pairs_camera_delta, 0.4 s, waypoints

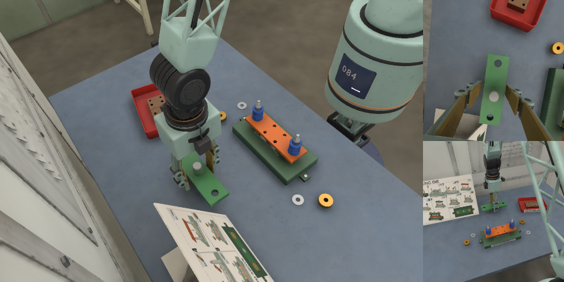R -37 85 846, 6 58 81, 81 -50 30, 74. Base. Camera 790, -6 -58 -81

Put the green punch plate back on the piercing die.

position x=+1 y=+1 z=+0 rotation rx=+0.1 ry=-0.3 rz=+0.2 grip=-29 | base forward=+0 left=+0 turn_left=+0.0
